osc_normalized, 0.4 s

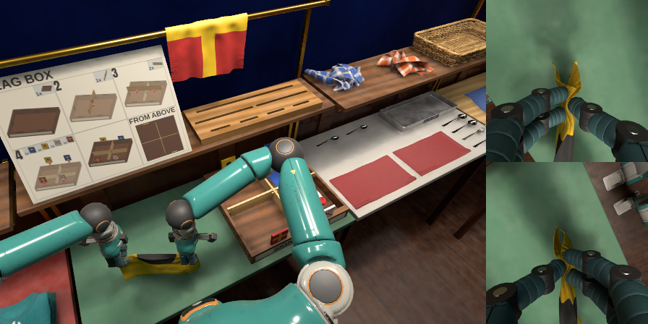R 379 -51 934, 7 -3 -100, -90 44 -7, 0, tips 0 -10 145, 12 5 146, -12 5 147. L 469 128 935, 8 -4 -100, 90 -43 9, 0, tips 0 10 146, 12 -6 147, -12 -7 146. Base. Camera -85 40 1795, 61 -35 -71, -48 -88 2

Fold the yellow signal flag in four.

[-0.257, 0.131, 0.102, 0.036, 0.063, -0.169, 1.00, 0.000, 0.000, 0.000, 0.000, 0.000, 0.000, 0.000, 0.000, 0.000, -0.140, 0.064, 0.097, 0.033, 0.066, -0.175, 1.00, 0.000, 0.000, 0.000, 0.000, 0.000, 0.000, 0.000, 0.000, 0.000, 0.000, 0.000, 0.000]
